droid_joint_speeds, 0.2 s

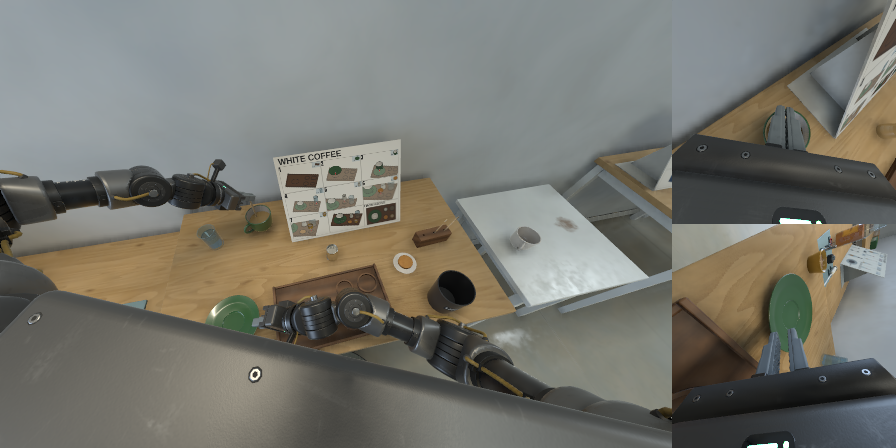R joints 24 -1 -79 98 -38 -38 -56, 213 242 919, -10 80 -59, -7 59 80, 12. L joints 72 71 -101 105 -18 -13 -95, 568 400 1004, 63 -31 -71, -44 -90 0, 1. Torso joints 880. Base. Head 11 54. Camera 122 15 1566, 57 11 -81, 20 -98 0

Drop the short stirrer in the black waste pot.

[0.00, 0.00, 0.00, 0.00, 0.00, 0.01, 0.00, 0.89, -0.08, 0.13, -0.01, 0.29, 0.07, -0.18, -0.02, 1.00, 0.000, 0.000, 0.000, 0.00, 0.00, 0.00]
